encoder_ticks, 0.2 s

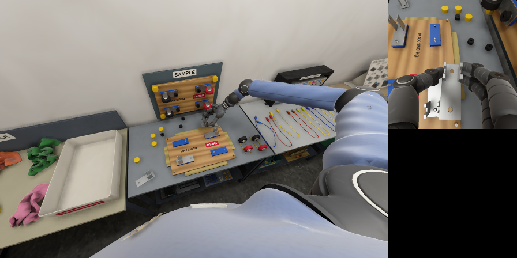R joints 67 60 -86 102 -48 14 133, 721 -245 140, 6 63 -77, 100 -7 1, 29, tips 0 -26 176, 15 25 178, -15 25 178. Torso joints 857. Camera 130 -25 865, 60 -13 -79, -22 -98 0
2806,2733,1066,3206,1498,2206,3562,29,0,-26,176,15,25,178,-15,25,178,857

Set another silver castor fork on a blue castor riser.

2799,2702,1058,3235,1512,2168,3589,14,0,-4,167,15,7,172,-15,8,172,857
